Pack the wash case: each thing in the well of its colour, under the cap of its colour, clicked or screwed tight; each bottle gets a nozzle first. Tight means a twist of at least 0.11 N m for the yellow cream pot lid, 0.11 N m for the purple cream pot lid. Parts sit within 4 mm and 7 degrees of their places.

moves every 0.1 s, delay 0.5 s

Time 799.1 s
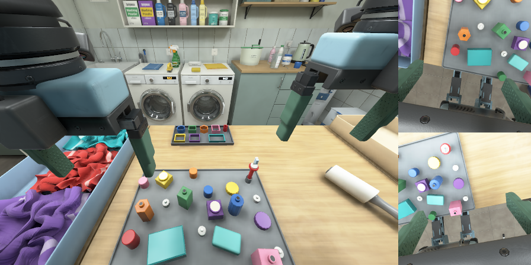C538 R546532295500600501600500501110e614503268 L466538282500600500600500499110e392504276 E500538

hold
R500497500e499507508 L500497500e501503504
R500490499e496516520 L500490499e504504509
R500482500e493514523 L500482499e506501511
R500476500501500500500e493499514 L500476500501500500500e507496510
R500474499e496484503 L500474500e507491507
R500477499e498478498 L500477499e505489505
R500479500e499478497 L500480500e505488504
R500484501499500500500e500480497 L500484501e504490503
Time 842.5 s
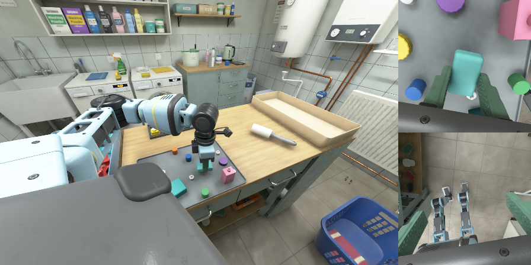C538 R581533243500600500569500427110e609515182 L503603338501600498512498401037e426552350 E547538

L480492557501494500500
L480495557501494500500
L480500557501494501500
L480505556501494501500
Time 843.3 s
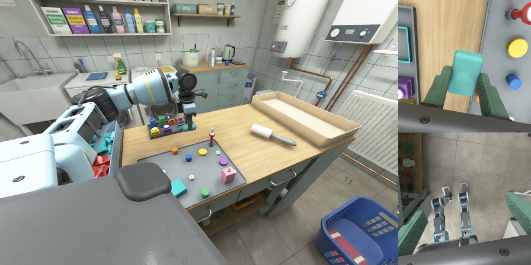C538 R581533243500600500569500427110e610515182 L486591387503600499529498404037e418547348 E547538

L497522510
L500515503
L500507500
hold
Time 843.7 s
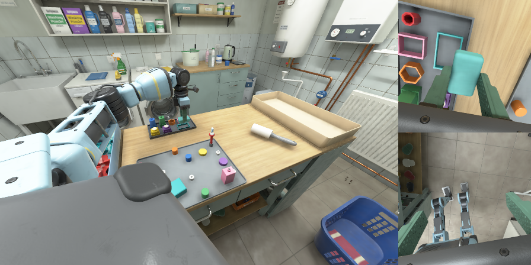C538 R581533243500600500569500427110e610515182 L478595409503600499537498407037e426547351 E547538

hold
L501500500
hold
L501503499
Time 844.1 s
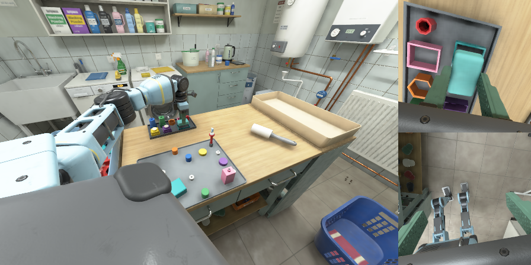C538 R581533243501600500569500427110e610515182 L476605415502600500539499408037e431550351 E547538

L500506499
L500510500
L500512500500500499500
L500509500
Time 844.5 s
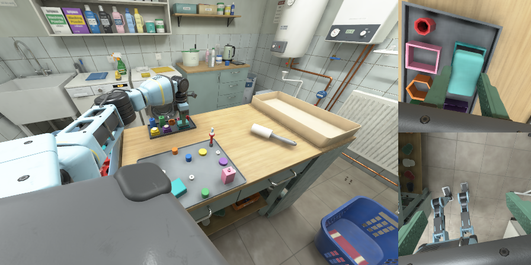C538 R581533243500600500569500427110e610515182 L476605415502600500539499408037e431551352 E547538

L500506500
hold
hold
hold
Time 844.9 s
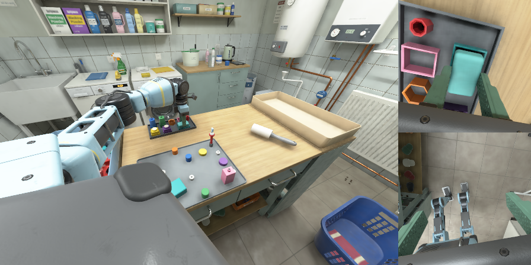C538 R581533243500600500569500427110e610515182 L476608415502600500539499408037e431552351 E547538

L500500500
hold
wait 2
L500500500500500500510
L500500500500500500508
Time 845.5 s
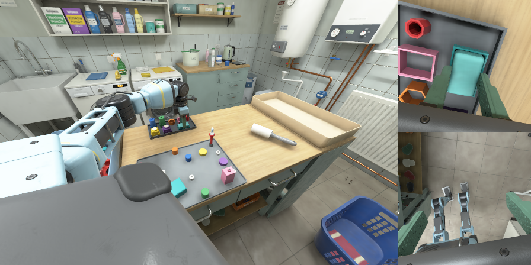C538 R581533243500600500569500427110e610515182 L476610415503600500539499408037e431553351 E547538

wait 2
L500498500
L501491499
L504482493500497500500
L510473481500492500500
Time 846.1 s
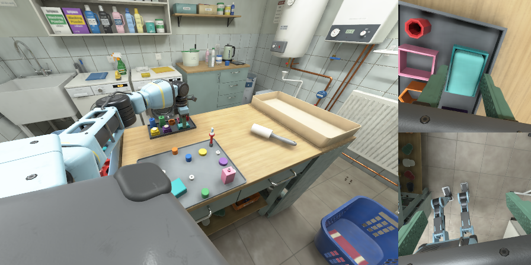C538 R581533243500600500569500427110e610515182 L476610415503600500539499408045e431553351 E547538

L517470467500488500500
L524477455500483500500
L529487446499479500500
L531496443499478500500e493499498
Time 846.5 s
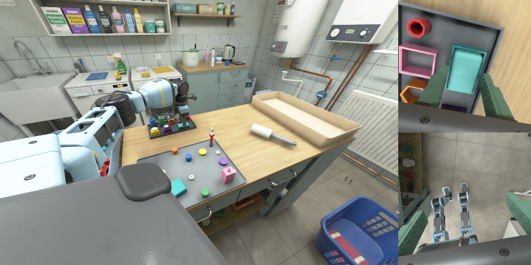C538 R581533243500600500569500427110e610515182 L476607414503600500540499408045e430552351 E547538

L530502443499478500500e499498500
L530508444499479500500
L527514448499480500500
L522518458499484500500
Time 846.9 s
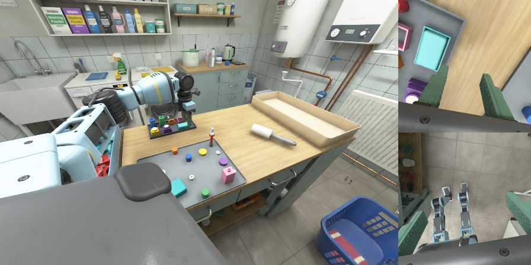C538 R581533243500600500569500427110e610515182 L485597398503600501558499419045e424549350 E547538

L515519471499489500500
L509518484499494499500
L504513493499497499500
L501507497
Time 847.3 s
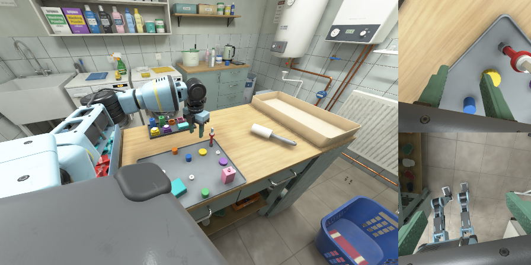C538 R581533243500600500569500427110e610515182 L497598374502600501581499442045e422549350 E547538

hold
hold
L500500501500500500508
hold
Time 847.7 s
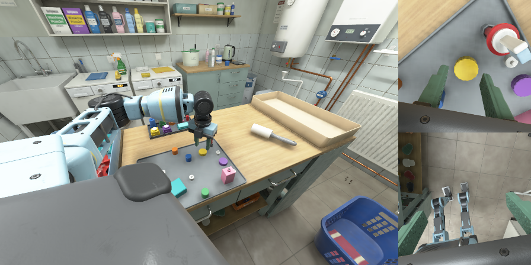C538 R581533243500600500569500427110e609515182 L503606363502600500589498454045e425553350 E547538

hold
hold
hold
L500505499
L500512499
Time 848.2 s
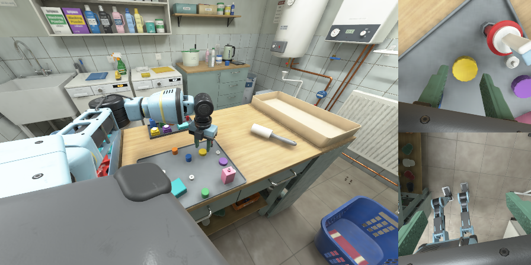C538 R581533243500600500569500427110e610515182 L503607363502600500589498455049e426553350 E547538

L500515500
L500514500
L500509500
hold
hold
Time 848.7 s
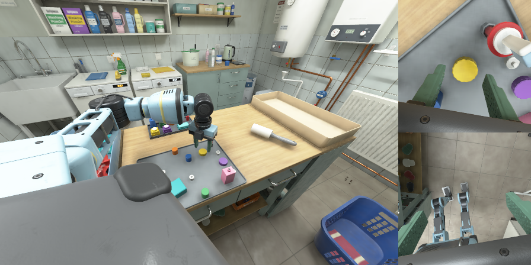C538 R581533243500600500569500427110e610515182 L503607363502600500589498455053e426553350 E547538

L500500500500500500460
L500500500499500500460
L500500500499500500460
L500500500500500500490
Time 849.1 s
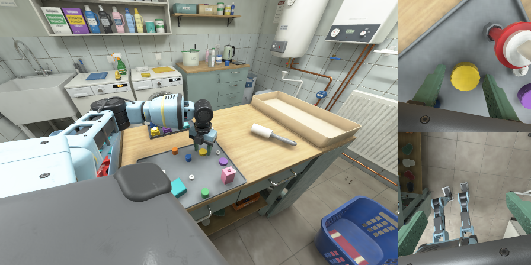C538 R581533243500600500569500427110e610515182 L503613362502600499589498455053e426555350 E547538

L500500500500500500490
L500500500500500500490
hold
hold
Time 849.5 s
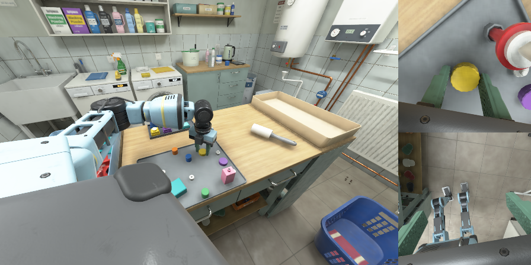C538 R581533243500600500569500427110e610515182 L503613363502600499589498455038e426555350 E547538

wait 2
L499492501
L497483502500498501500
L488471507500492500500
L476464514500485500500e480483496
L462466521500477500500
L452475527500470501500
L446484530500467501500
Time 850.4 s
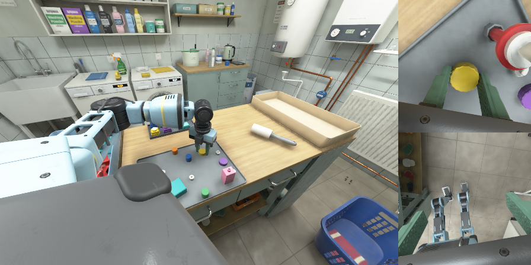C538 R581533243500600500569500427110e610515182 L503612363502600499589498455038e426555350 E547538

L445492531500466500500
L444498532500465500500
L443502532500465500500
L444506531500466500500
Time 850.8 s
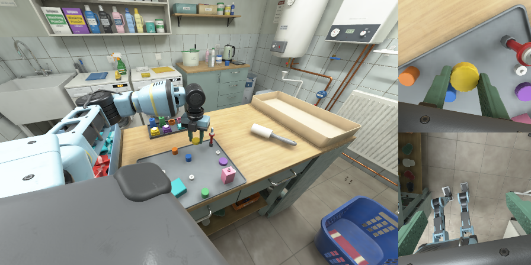C538 R581533243500600500569500427110e609515182 L493598369502600499597498475038e417549348 E547538

L447509529500468501500
L455511525500472501500
L464512520500478500500
L476512514501485500500
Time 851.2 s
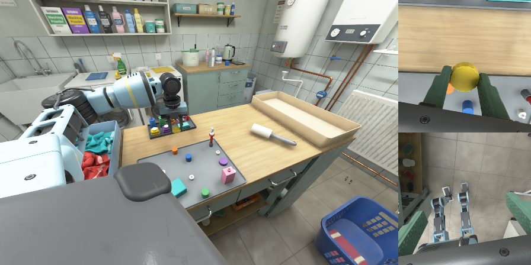C538 R581533243500600500569500427110e610515182 L469594382502600499596498527038e403546341 E547538

L486512508501491501500
L494507503
hold
L500500500
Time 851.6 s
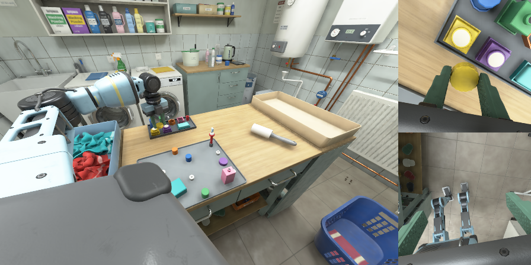C538 R581533243500600500569500427110e610515182 L446597395502600499572499569038e395545336 E547538

hold
L500501500
L500503500
L500505500
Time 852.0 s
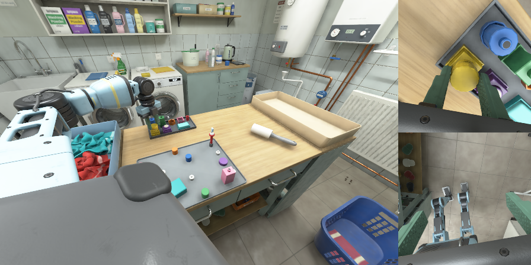C538 R581533243500600500569500427110e610515182 L439602399502600500560499580038e394545335 E547538

L500506500
L500506500
hold
L500501501
hold
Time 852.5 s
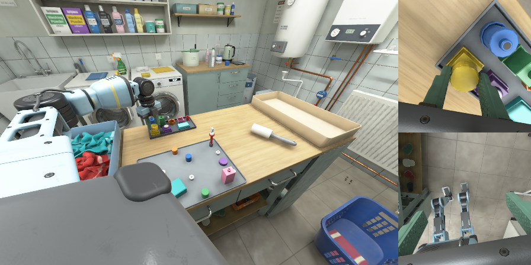C538 R581533243500600500569500427110e610515182 L439603399502600500560499580038e394545335 E547538

hold
L500501500500509500500
L500501500500525500500
L500502500500536500500
L500502500500539500500
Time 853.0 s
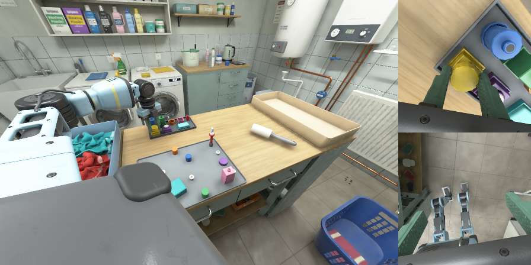C538 R581533243500600500569500427110e610515182 L439605399502600500561499580038e394545335 E547538

L500501500500539500500
L500501500499539500500
L500502500499540500500
L500502500500540500500
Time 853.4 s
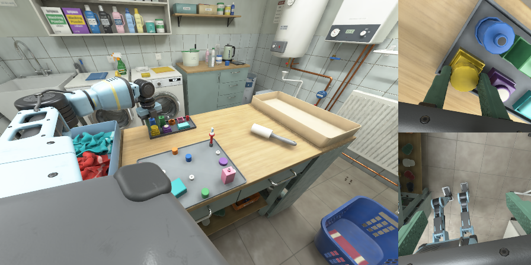C538 R581533243500600500569500427110e610515182 L439605399502600500578498562038e394545335 E547538

L500501500500539500500
L500502500500539501500
L500502500500540501500
L499502500500540500500
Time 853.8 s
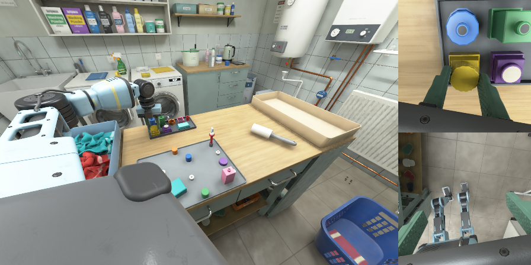C538 R581533243500600500569500427110e610515182 L439605399502600500600498507038e394545335 E547538

L499502500500539500500
L499502500500539501500
L499502500500540501500
L499502501501540500500
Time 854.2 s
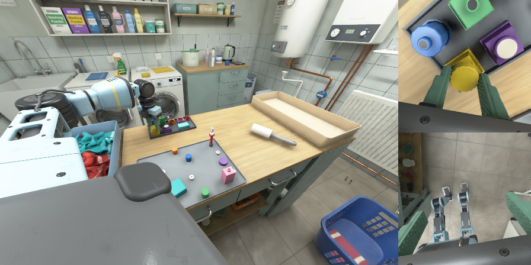C538 R581533243500600500569500427110e609515182 L439605399502600500586498449038e394545335 E547538

L499502501501539500500
L499501501501539500500
L499502501501540501500
L499502501501540501500
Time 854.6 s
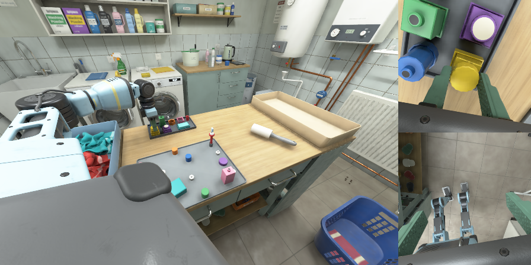C538 R581533243500600500569500427110e609515182 L439605399502600500542499409038e394545336 E547538

L499501501501539500500
L499502501500539500500
L500502501500540500500
L500502501501540500500
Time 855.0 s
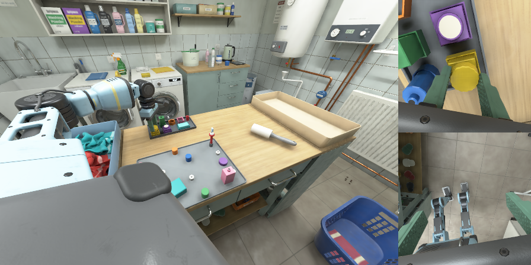C538 R581533243500600500569500427110e609515182 L439605399502600500483500401038e394545335 E547538

L500502501501539500500
L500501501501539500500
L500502501501540500500
L500502501500540499500
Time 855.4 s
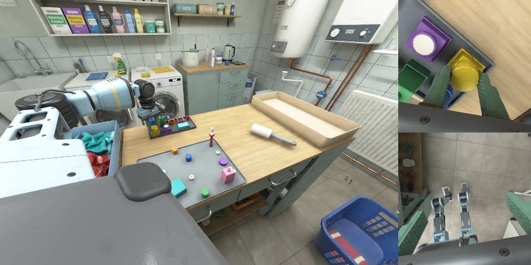C538 R581533243500600500569500427110e610515182 L439605399502600500430501428038e394545335 E547538

L500502501500539499500
L500501501500538500500
L500501501500526500500
L500501501500510500500
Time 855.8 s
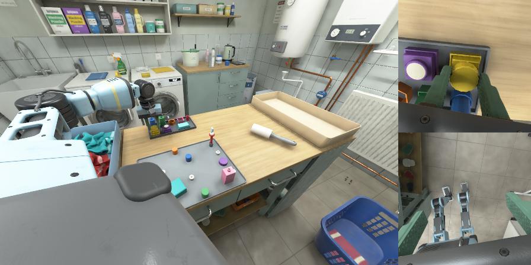C538 R581533243500600500569500427110e610515182 L439605399501600500402501481038e394545335 E547538

hold
hold
L500501501501500499510
hold
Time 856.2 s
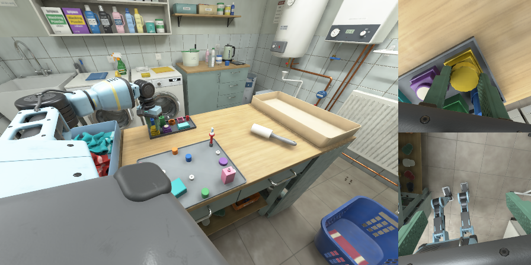C538 R581533243500600500569500427110e610515182 L438605399502600500407501537038e394545335 E547538

hold
hold
L501500500500497500500
L500499500500490500500
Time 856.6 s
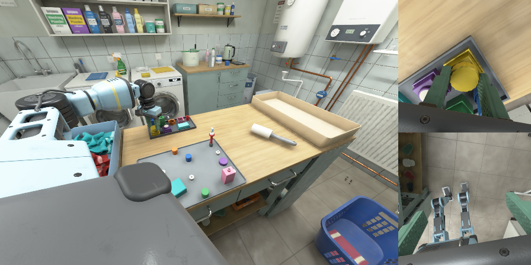C538 R581533243500600500569500427110e609515182 L438605399502600500409501541039e394545335 E547538

L500498500500479500500
L500498500500464500500
L500500500500452500500
L500500500500448500500
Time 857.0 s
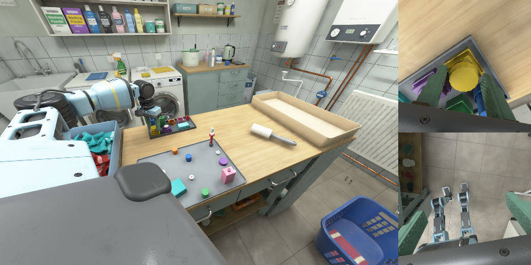C538 R581533243500600500569500427110e610515182 L438605399502600501409502540048e394545335 E547538

L500500500500448500500
L500500500500447500500
L500500500500447500500
L500500500500447500500
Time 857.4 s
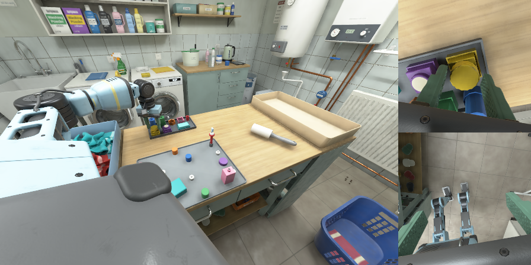C538 R581533243500600500569500427110e610515182 L439605400502600501400502500048e394545335 E547538

L500500499500447500500
L500500500500448500500
L500500500500448500500
L500501500500447500500
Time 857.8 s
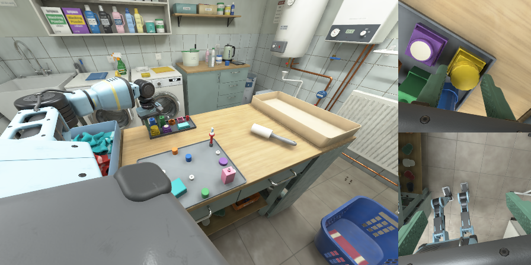C538 R581533243500600500569500427110e610515182 L439605400501600501431502428048e394545335 E547538

L500501500500447500500
L500500500500447500500
L500499500500447500500
L500500500500448500500
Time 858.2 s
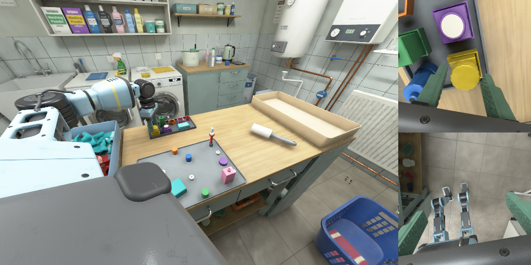C538 R581533243500600500569500427110e610515182 L438605400501600501503501400048e394545335 E547538

L500500500500448500500
L500500500500447500500
L500500500500447500500
L500500499500448500500
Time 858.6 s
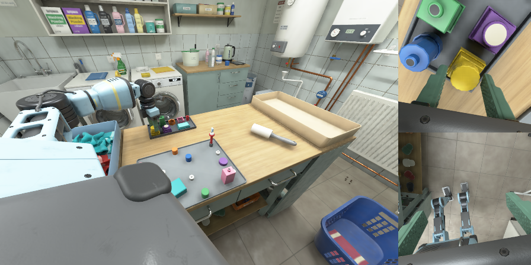C538 R581533243500600500569500427110e610515182 L438605399501600500574499433048e395545336 E547538

L500500500501448500500
L500500500501447500500
L500500500500447500500
L500500500500447500500
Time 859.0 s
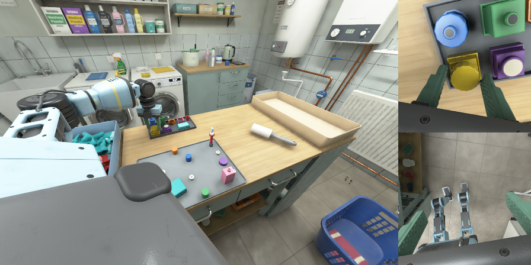C538 R581533243500600500569500427110e610515182 L438605399501600499600499507048e395545336 E547538

L500500500500447500500
L500500500500448500500
L500500500500448500500
L500500500500447500500
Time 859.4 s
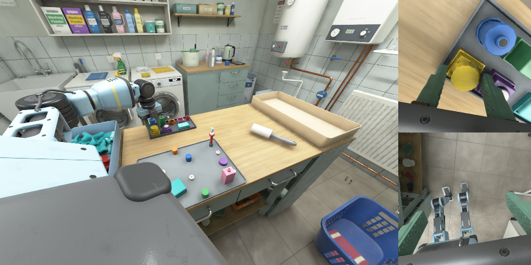C538 R581533243500600500569500427110e610515182 L438605399502600499564499576048e394545335 E547538

L500500500500456500500
L500500500500476500500
hold
hold
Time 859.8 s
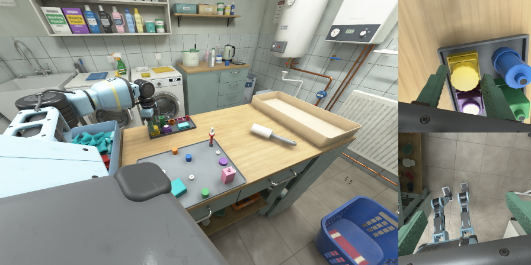C538 R581533243500600500569500427110e610515182 L438605399502600499490501599048e394545335 E547538

L500500500500500500460
L500500500500500500460
L500500500500500500460
L500500500500501500490
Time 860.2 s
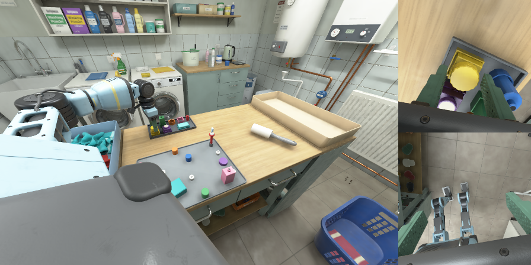C538 R581533243500600500569500427110e610515182 L439605399503600500442502582048e394545335 E547538

L500501500500501500490
L500502500500500500490
hold
L500503500
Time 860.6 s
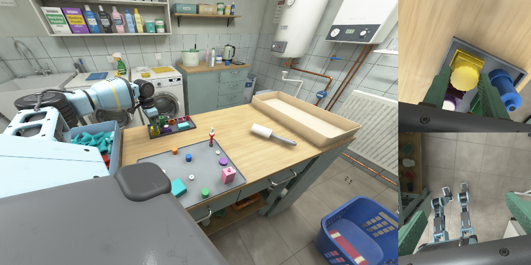C538 R581533243500600500569500427110e610515182 L439605399503600500442502582038e394545335 E547538

L500503500500501500500
L500503500500513500500
L500502500501529500500
L500502500501537500500
L500503501500539500500
L500503501500539500500
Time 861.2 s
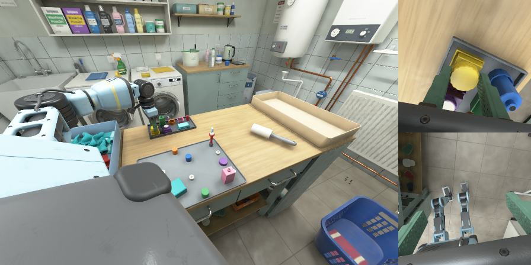C538 R581533243500600500569500427110e609515182 L438605399503600500443502582038e394545335 E547538

L500502500501539500500
L500502500501539500500
L500502501501540500500
L500502501500539500500
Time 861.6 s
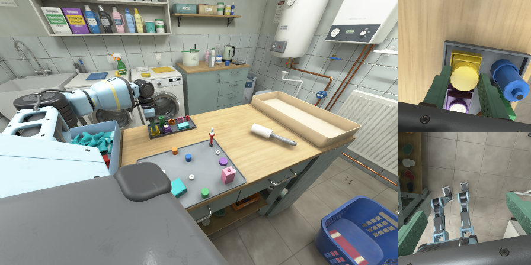C538 R581533243500600500569500427110e610515182 L439605399503600500474500597038e394545335 E547538

L500503501500539500500
L500502500501539500500
L500502500501539499500
L500502500500540499500
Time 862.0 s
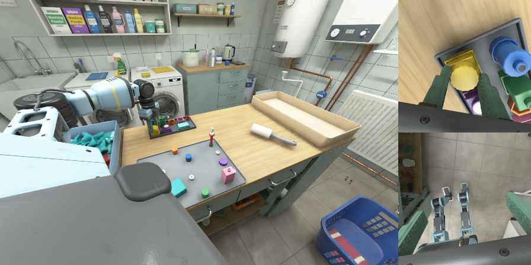C538 R581533243500600500569500427110e610515182 L439605399502600500532499595038e394545335 E547538

L501503500500540500500
L501503500500539500500
L501502500500539500500
L501502500500539499500
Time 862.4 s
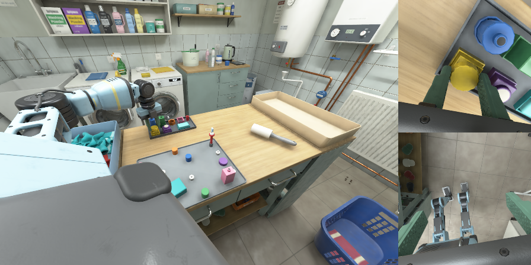C538 R581533243500600500569500427110e609515182 L438605399502600500579498561038e394545335 E547538

L500502500500539499500
L500503500500540499500
L501503500500540500500
L501502500500539500500
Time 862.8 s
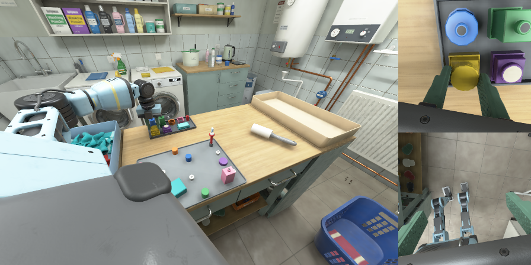C538 R581533243500600500569500427110e609515182 L438605399503600500600497506038e394545335 E547538

L501502500500539499500
L500503500500539499500
L500503500500539500500
L500502500500540500500
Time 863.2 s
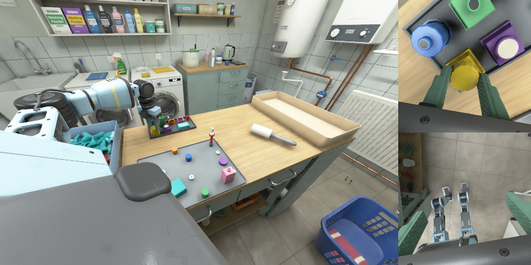C538 R581533243500600500569500427110e609515182 L438605399503600500586497450038e394545335 E547538

L500502500500540500500
L500502500500539500500
L500502500500539500500
L500502500500539500500
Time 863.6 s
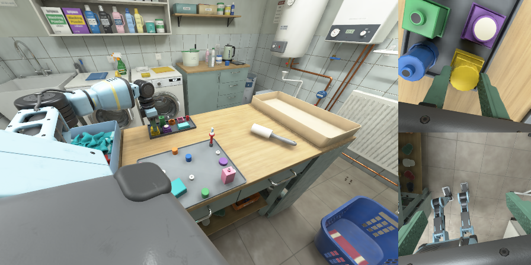C538 R581533243500600500569500427110e610515182 L439605399503600500544499410038e394545335 E547538

L500503500500539500500
L500503500500540500500
L500502501500540500500
L500502501500539500500
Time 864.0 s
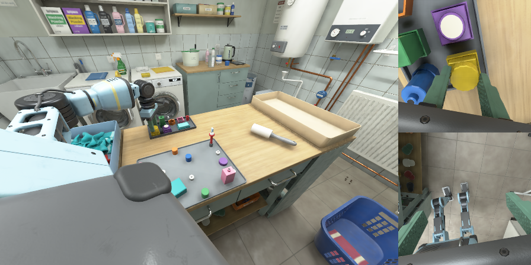C538 R581533243500600500569500427110e609515182 L439605399502600500487500401038e394545335 E547538

L500503501500539500500
L500503501500539500500
L500503501501539500500
L500502501501539500500
